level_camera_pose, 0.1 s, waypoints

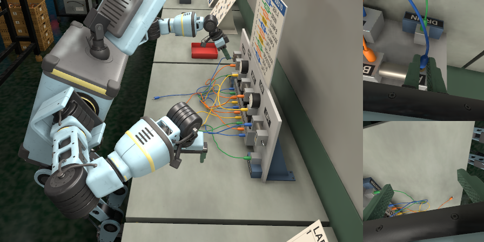R 18 672 700, 0 94 33, -100 0 1, 110. L 267 744 1567, 52 86 -1, 2 0 100, 13. Base. Camera 912, 1 60 80, 100 -2 0
R504668425500594533400500501110 L567686642552586499502500600013 B500500500

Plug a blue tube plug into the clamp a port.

R505668425500594533400500501110 L569686642552586499502500600000
